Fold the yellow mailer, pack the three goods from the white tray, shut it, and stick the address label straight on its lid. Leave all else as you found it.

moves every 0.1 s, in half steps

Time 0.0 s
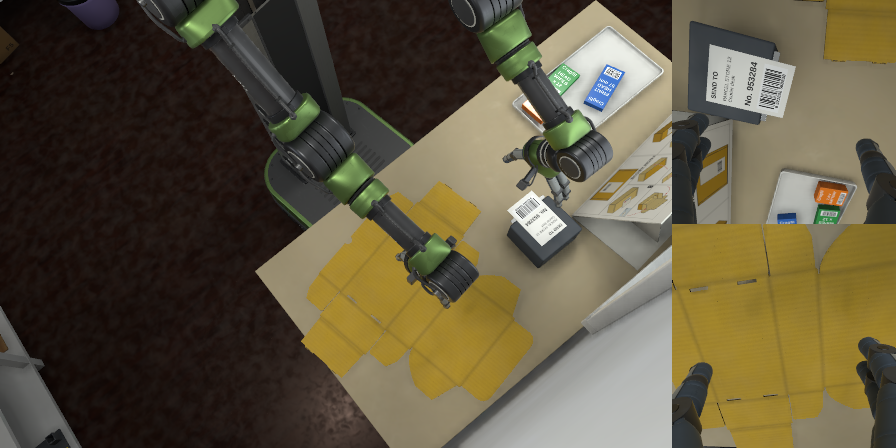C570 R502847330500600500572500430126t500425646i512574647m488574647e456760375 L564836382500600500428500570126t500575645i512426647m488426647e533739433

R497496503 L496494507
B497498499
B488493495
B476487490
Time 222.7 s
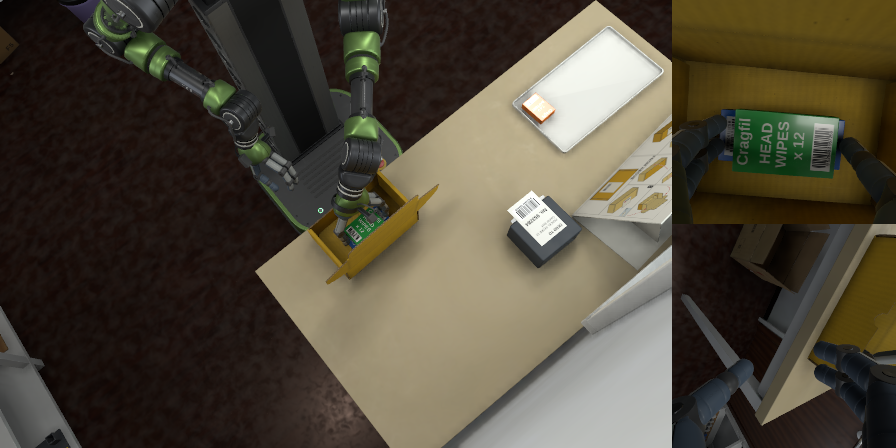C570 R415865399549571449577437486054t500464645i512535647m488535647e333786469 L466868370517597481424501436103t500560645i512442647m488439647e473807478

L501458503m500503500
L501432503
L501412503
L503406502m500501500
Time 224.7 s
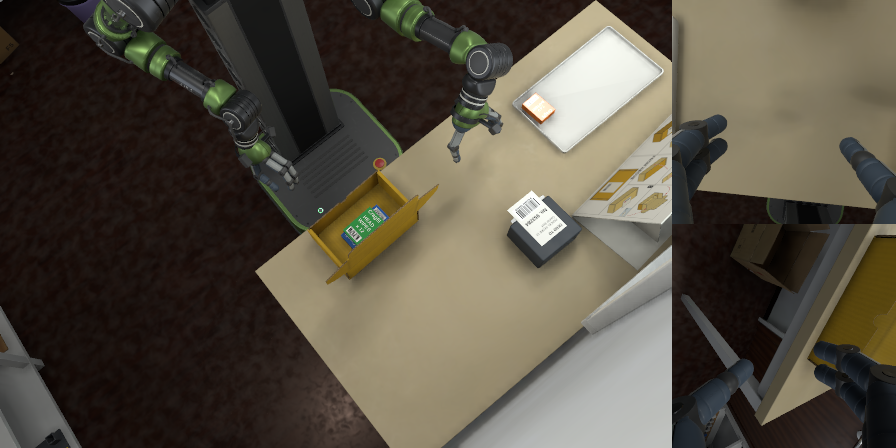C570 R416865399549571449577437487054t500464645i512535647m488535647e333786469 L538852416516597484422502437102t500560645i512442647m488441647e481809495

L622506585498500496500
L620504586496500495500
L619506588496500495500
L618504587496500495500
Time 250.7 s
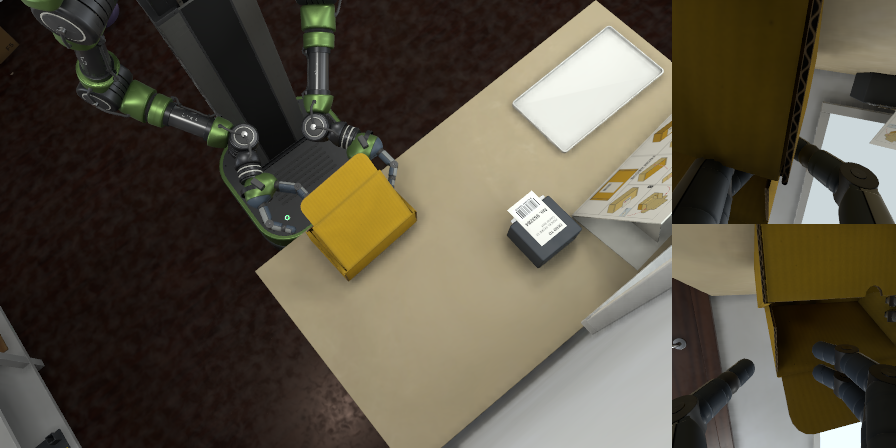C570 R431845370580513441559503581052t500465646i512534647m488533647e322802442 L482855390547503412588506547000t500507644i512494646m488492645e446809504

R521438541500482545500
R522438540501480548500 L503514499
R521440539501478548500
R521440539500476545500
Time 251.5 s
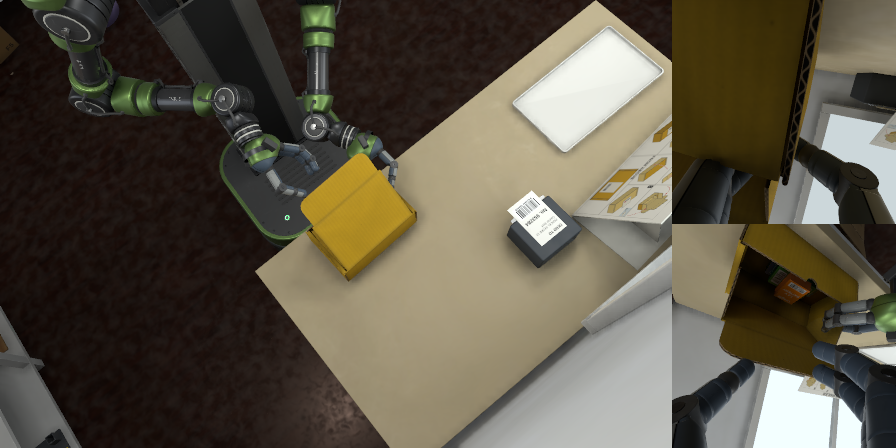C570 R438824384572558462527527593052t500465646i512534647m488533647e320802438 L482855390547503412588506547000t500507644i512494646m488492645e446809504

R559460508498472546500
R571466499498470548500
R579472495498466553500
R585476492499460556500
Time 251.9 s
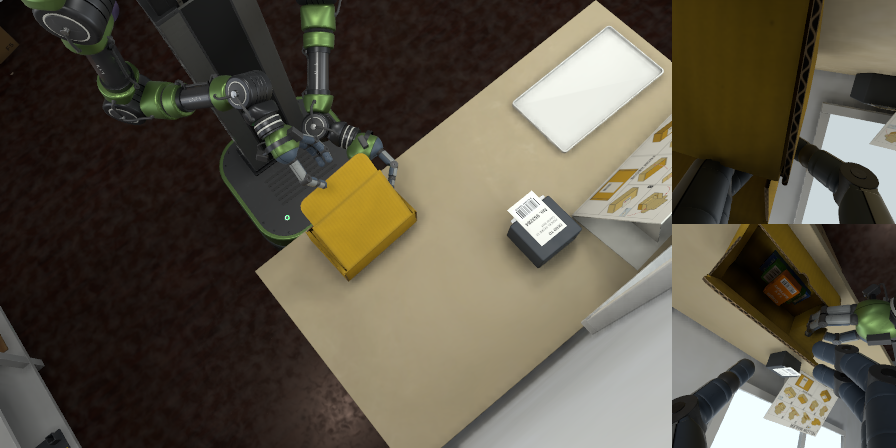C570 R450817386556579475497532595052t500465646i512534647m488533647e340808434 L482855390547503412588506547000t500507644i512494646m488492645e446809504

R589480489499456558500
R593490487500450561500
R591504486502446562500
R581518487500448557500
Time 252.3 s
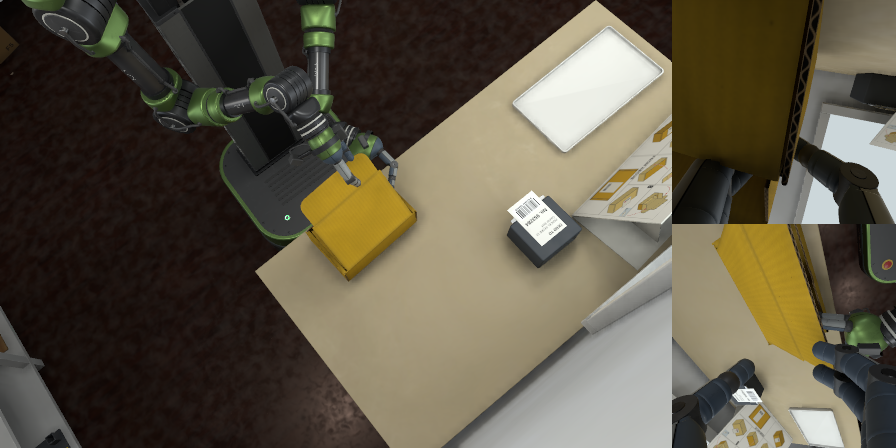C570 R466816385528595488458524588052t500465646i512534647m488533647e371808427 L482855390547503412588506547000t500507644i512494646m488492645e446809504

R565528491501454548500
R532532506500468531500
R503530518499482516500
R481530526
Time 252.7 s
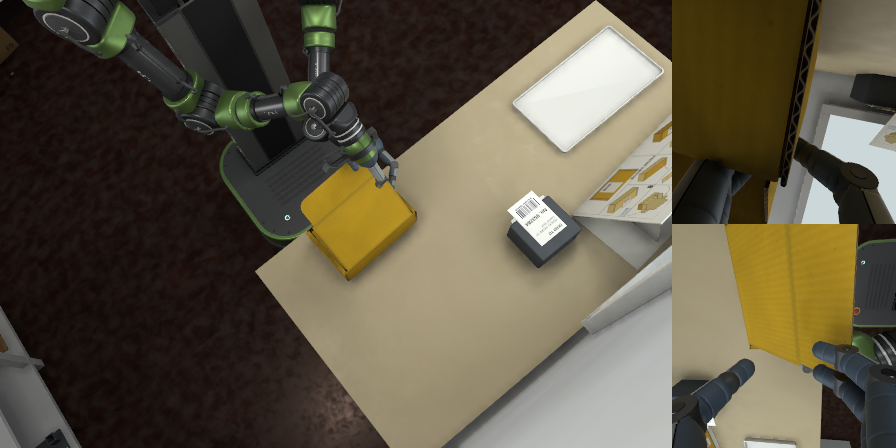C570 R474821385508599492436511576052t500465646i512534647m488533647e383805423 L482856390547503412588506547000t500507644i512494646m488492645e446809505

R475534525497498501500
R480542521496500495500
R487548513493500493500
R494554506489500491500
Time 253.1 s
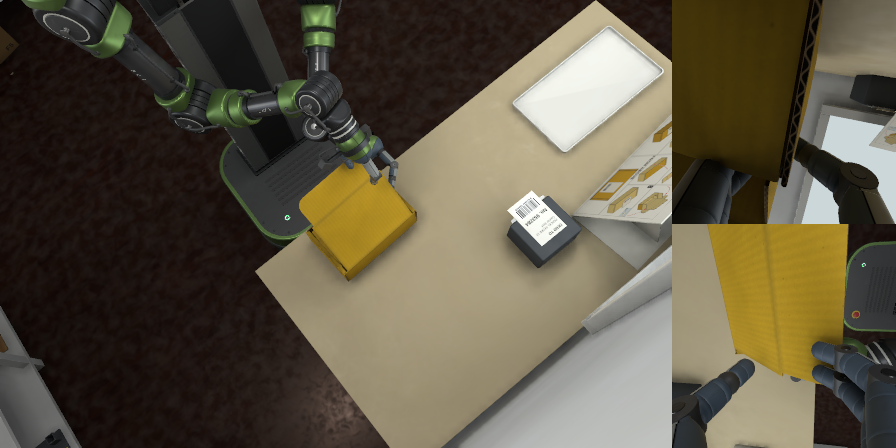C570 R470827389509599489435514575051t500465646i512532646m488532646e376807426 L482856390547504412588507547000t500507644i512494646m488492645e446809505

R498556499485500486500i500502500m500502500
R505554491478500479500m500502500
R507548488471500475500i500501500
R506532490477500481500
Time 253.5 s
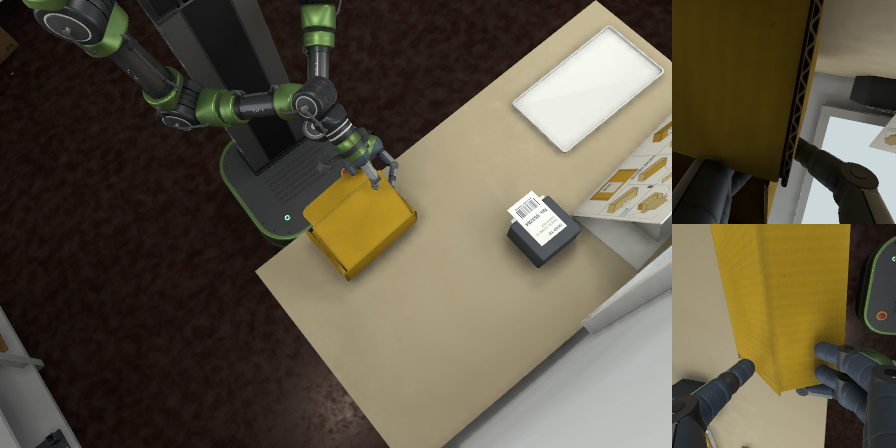C570 R471836389519595477438530572053t500465646i512535646m488535646e367809428 L482856390547504412588507547000t500507644i512493646m488492645e446809505

hold
R500508496496500495500
Ri500500501m500500501
hold
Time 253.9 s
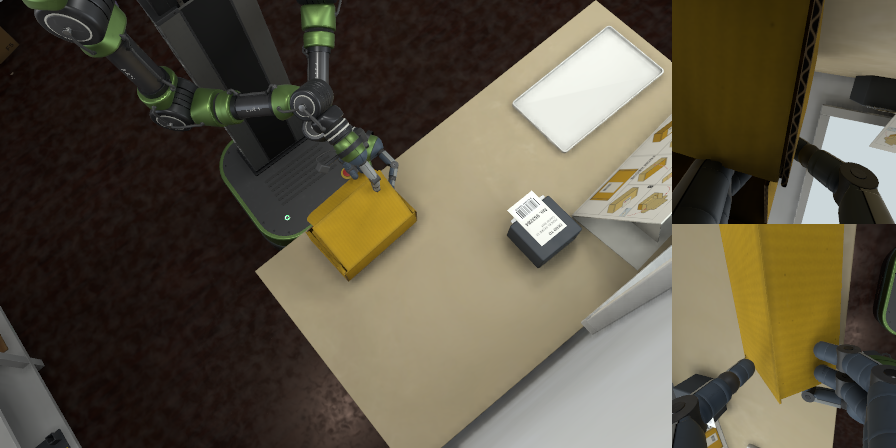C570 R471837388524593473439536570053t500465646i512534646m488534646e364809429 L482856390547504412588507547000t500507644i512493646m488492645e446809505

Ri500500501
hold
Lt500484491i500514492m500513494
Lt500492497i500507497m500506498
Lt500501500i500499500m500499500
Lt500502500i500498500m500498500
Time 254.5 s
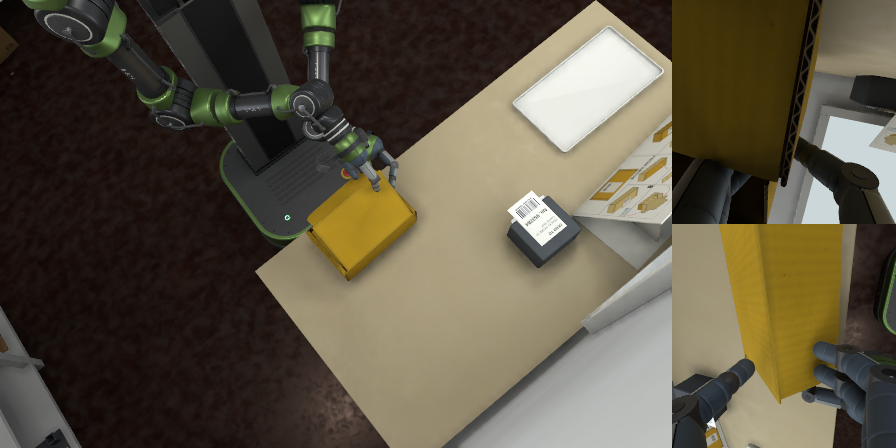C570 R471837388524593472439536570052t500465646i512534647m488534647e364809429 L482856390547504412588507547000t500507644i512493647m488491646e446809505

Lt500503500i500497500m500497500
Lt500503500i500496500m500497500
Ri500499500 Lt500509501i500489500m500492501
Rm500499500 Lt500510501i500487500m500494501
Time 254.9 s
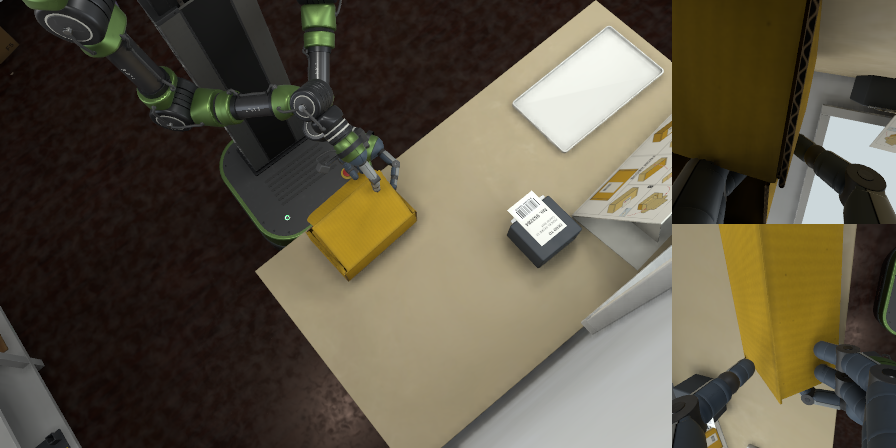C570 R471838388524593472439536570053t500465646i512535647m488535647e364809429 L482856389546504412588507547011t500514645i512488646m488485646e446809505

Lt500507501i500487500m500495501
Li500489500
Li500492500m500498500
R503498492503500502500i500498500 L497502505i500494500
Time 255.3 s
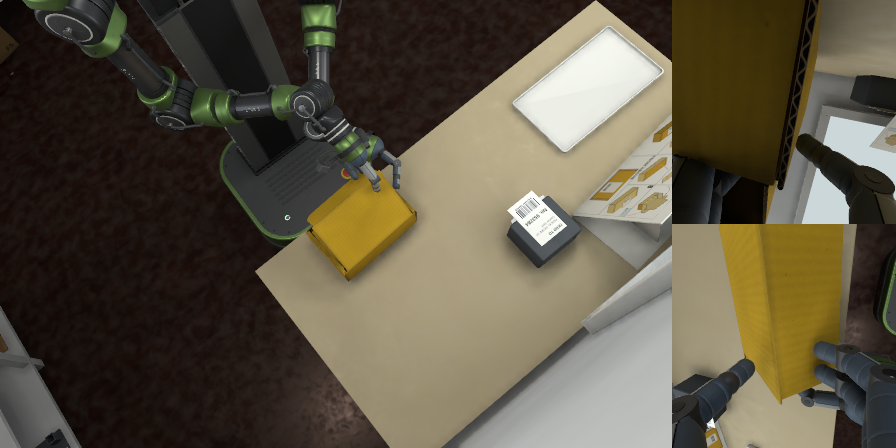C570 R471838388524593473439536570053t500465646i512535647m488535647e364809429 L483856389546504411588507547022t500519645i512479646m488482647e446809505

R502490485507500507500 L495490509
R502488485509500508500m500498500 L485486524i500498501
Rm500497499 L476488542
R499496497m500499500 L472494560i500504500
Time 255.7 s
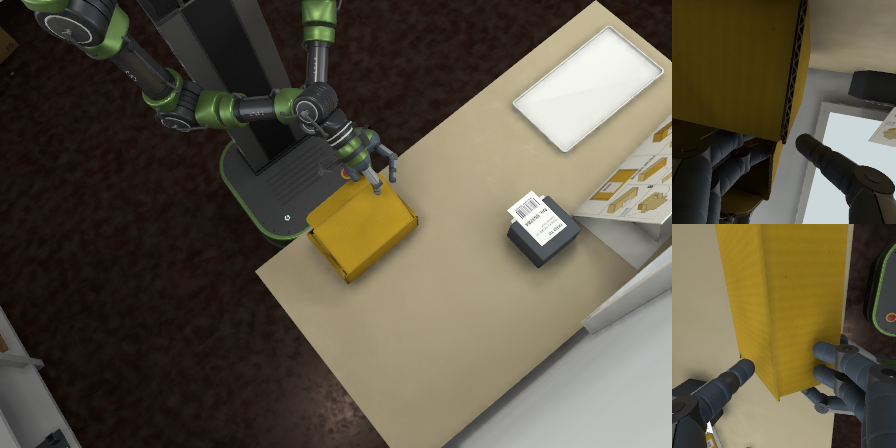C570 R472836386520595477437530572052t500465646i512534647m488533647e367809428 L480854394547503412588505547024t500519645i512476647m488481647e447809509

Ri500499500 L476496570i500505500
Rm500501500 L496496568500500500500i500505500
L517498560502500504500
L528502538510500514500
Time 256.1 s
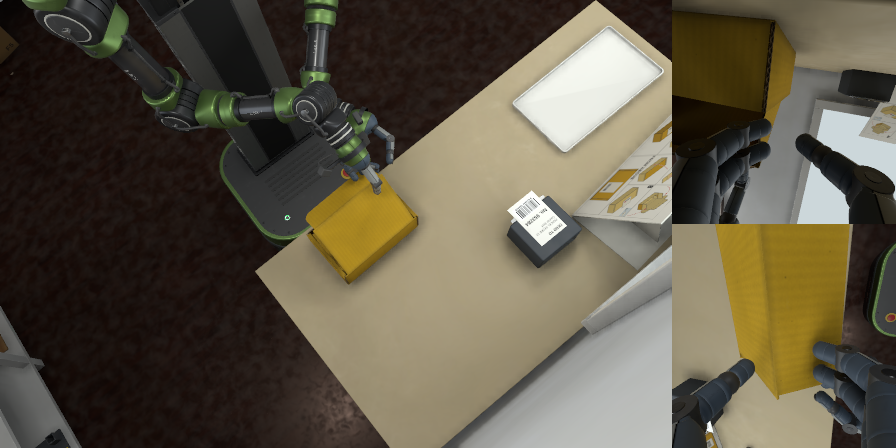C570 R472836386520595477437530572052t500465646i512534647m488534647e368809428 L480854406547505412588506547021t500519645i512481647m488481647e449807519

L524504517519498526500
L517504496530498540500
L513502487535500550500
Ri500498499 L511502483536504555500
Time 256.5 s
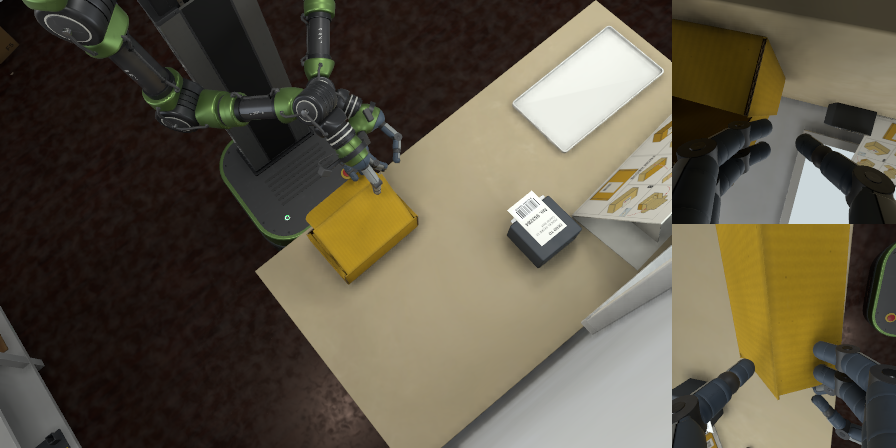C570 R472836386520595477437530572052t500465646i512534647m488534647e368809428 L484855406543533416584519550021t500519645i512481647m488481647e446805525

L511500483534506556500
L511500483531510557500
L512500484529514556500
Ri500499500 L511500486530518558500
